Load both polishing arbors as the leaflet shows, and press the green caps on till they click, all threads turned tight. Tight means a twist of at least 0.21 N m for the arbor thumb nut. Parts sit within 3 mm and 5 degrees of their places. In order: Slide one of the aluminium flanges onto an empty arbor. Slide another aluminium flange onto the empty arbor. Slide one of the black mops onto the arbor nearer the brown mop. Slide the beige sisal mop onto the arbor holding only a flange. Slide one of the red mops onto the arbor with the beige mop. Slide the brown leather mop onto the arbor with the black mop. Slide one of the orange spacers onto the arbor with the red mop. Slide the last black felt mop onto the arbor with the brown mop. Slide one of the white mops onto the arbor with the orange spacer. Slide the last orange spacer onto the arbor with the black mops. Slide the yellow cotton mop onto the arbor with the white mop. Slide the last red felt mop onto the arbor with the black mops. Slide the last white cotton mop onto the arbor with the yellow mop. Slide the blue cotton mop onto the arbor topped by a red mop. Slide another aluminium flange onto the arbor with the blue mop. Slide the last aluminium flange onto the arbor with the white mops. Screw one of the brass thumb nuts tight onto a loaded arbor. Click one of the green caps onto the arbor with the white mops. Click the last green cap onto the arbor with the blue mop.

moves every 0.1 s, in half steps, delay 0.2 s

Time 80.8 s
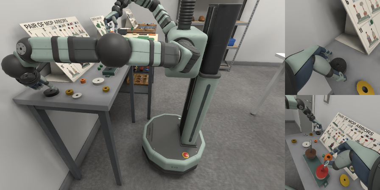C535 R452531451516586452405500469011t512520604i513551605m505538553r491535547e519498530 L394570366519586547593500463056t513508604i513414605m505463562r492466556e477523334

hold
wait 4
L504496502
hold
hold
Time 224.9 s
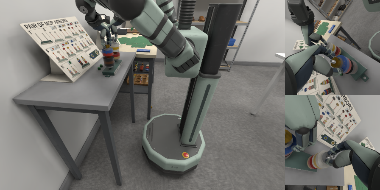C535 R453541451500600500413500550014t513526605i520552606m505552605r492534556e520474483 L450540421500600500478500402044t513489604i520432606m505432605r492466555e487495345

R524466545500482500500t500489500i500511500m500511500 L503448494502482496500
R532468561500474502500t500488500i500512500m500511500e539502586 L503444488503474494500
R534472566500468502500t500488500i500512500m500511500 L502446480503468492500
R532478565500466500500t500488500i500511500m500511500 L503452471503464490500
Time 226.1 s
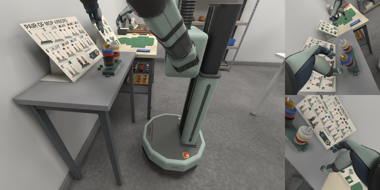C535 R468529483499600500400499496058t512504605i520574606m505574605r492534556e542487529 L451519405514598512538506408044t513489604i520432606m505432605r492466555e499493332

R532492563502486500500e514548537 L506504447503464490500
R523494542e508528519 L505508445503464490500
R513496523e503512508 L505510443503464492500
L506514437503462492500
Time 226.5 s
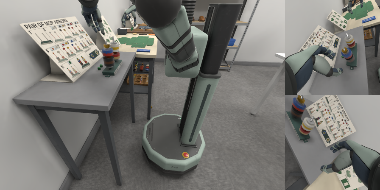C535 R475527498499600500403499478058t512504605i520574606m505574605r492534556e548500540 L452519394518597519562504422044t513489604i520432606m505432605r492466555e505497323

R502498502 L506516433503464490500
R502498500 L506518433503474492500
L507518439502486496500
L507514457
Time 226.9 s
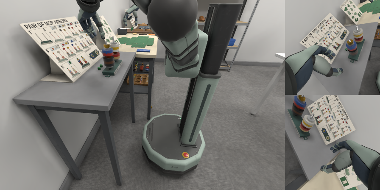C535 R477526501499600500403499477058t512504605i520574606m505574605r492534556e548502542 L453522381518594527581501442044t513489604i520432606m505432605r492466555e511503316

L505506477
L503502492
hold
hold
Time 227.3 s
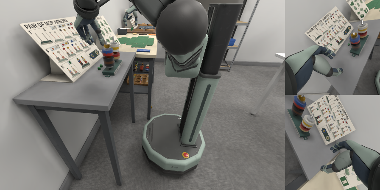C535 R477526501499600501403499477058t513504605i520574606m505574605r492534556e548502542 L454525372518594529585500447044t513489604i520432606m505432605r492466555e514507312

hold
B499498500
B495494500
B489487500
B483480500
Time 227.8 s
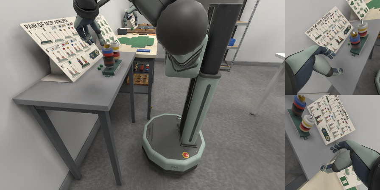C535 R477526501499600501403499477058t513504605i520574606m505574605r492534556e548502542 L454526372518594529585500447044t513489604i520432606m505432605r492466555e514507312

B478473500
B473467500
B468462500
B464457500
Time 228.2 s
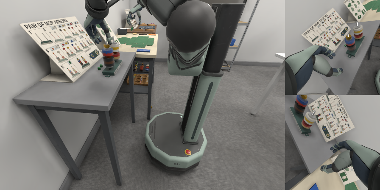C535 R484526508499600501403499477058t513504605i520574606m505574605r492534556e556502549 L461526379518594529585500447044t513489604i520432606m505432605r492466555e522507319

B461453500
B458450500
B456448500
B455445500
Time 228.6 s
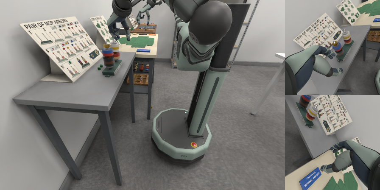C535 R501526524499600501403499477058t512504605i520574606m505574605r492534556e573502565 L478526395518594529585500447044t513489604i520432606m505432605r492466555e539507335

B455445500
B455446500
B456447500
B458449500
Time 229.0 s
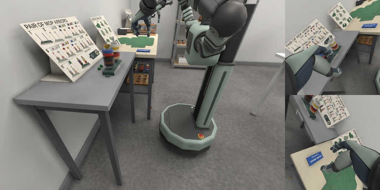C535 R523526545499600501403499477058t512504605i520574606m505574605r492534556e595502586 L500525416518594529585500447044t513489604i520432606m505432605r492466555e560507356

B461452500
B464456500
B467461500
B471466500
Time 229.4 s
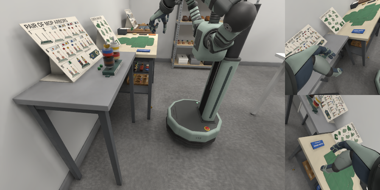C535 R544526565499600500403499477058t512504605i520574606m505574605r492534556e615502605 L521525436518594529585500447044t513489604i520432606m505432605r492466555e581507375

B476472500
B482478500
B488485500
B494492500
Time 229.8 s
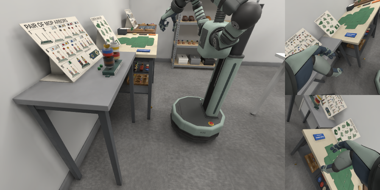C535 R558526578499600500403499477058t512504605i520574606m505574605r492534556e629502619 L535525449518594529585500447044t513489604i520432606m505432605r492466555e595507389

hold
hold
hold
hold
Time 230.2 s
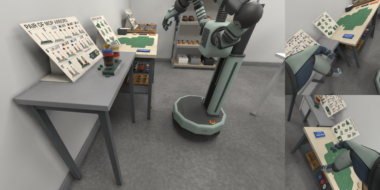C535 R562526582499600500403499477058t512504605i520574606m505574605r492534556e633502622 L539525453518594529585500447044t513489604i520432606m505432605r492466555e599507393

hold
hold
hold
hold
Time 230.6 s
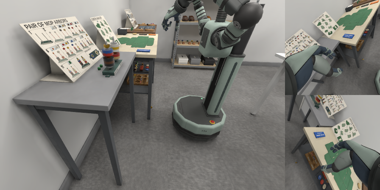C535 R562526582499600501403499477058t512504605i520574606m505574605r492534556e633502622 L539526453518594529585500447044t513489604i520432606m505432605r492466555e599507392

R502500500 L502500500
R502504500 L502504500
R502512500e500512500 L502512500e500512500
R502520500e500522498 L502520500e498522502
R502526500e500528498 L502524502e498528502
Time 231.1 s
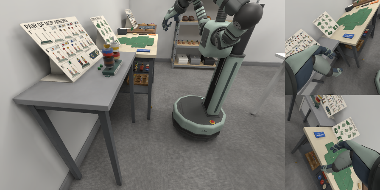C535 R562527582499600501403499477058t512504605i520574606m505574605r492534556e633502622 L539526453518594529585500447044t513489604i520432606m505432605r492466555e599508392

R502528500e498532500 L502528502e498530502
R502536502e498538500 L502536500e500536500
R502544502e500542502 L502544500e500542500
R502548500e500546502 L502548500e500546498
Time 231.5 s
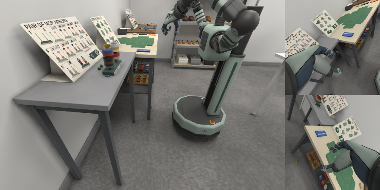C535 R562533582499600501403499477058t512504605i520574606m505574605r492534556e633508622 L539533453518594529585500447044t513489604i520432606m505432605r492466555e599513392

R502550500e500548502 L502550500e500550496
R502548500e498546502 L502548500e500548498
R502542500e498542500 L502542500e500542500
R504538500e500540500 L502538500e500540500
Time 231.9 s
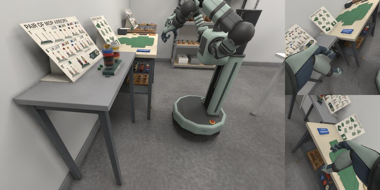C535 R561544582499600501403499477058t512504605i520574606m505574605r492534556e633517623 L539543453518594529585500447044t513489604i520432606m505432605r492466555e599523392

R504538500e500540500 L504538500e500540500
R502540500e500540500 L502540500e500540500
R502540500e498540498 L502538500e498540502
R502540500e500542498 L502538502e498542502
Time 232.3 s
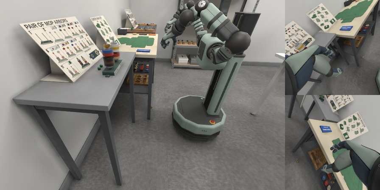C535 R562553582499600501403499477058t512504605i520574606m505574605r492534556e633526623 L539552452518594529585500447044t513489604i520432606m505432605r492466555e599532392

R502542500e500544500 L502542502e498544500
R502544500e498544500 L502546500e500544500
R502542500e498542500 L502542500e500542500
R502540500e500540500 L502538500e500540500
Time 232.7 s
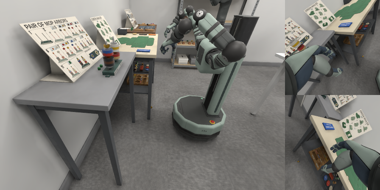C535 R562562582499600501403499477058t512504605i520574606m505574605r492534556e633535623 L539561453518594529585500447044t513489604i520432606m505432605r492466555e599541392

R502538502e500540500 L502538500e498540500
R502538502e500540500 L502538500e500540500
R502540500e498540500 L502540500e500540500
R502540500e498538500 L502538500e500540500
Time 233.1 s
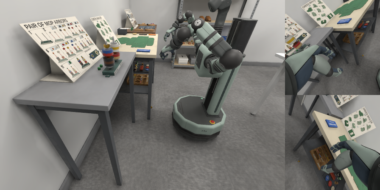C535 R562571582499600501403499477058t512504605i520574606m505574605r492534556e633544623 L539570453518594529585500447044t513489604i520432606m505432605r492466555e599550392

R500540500e500538500 L502538500e500540500
R500538500e500540498 L502540500e500540500
R502538500e498540498 L502540500e500540502
R502542500e498542500 L502542500e498542500
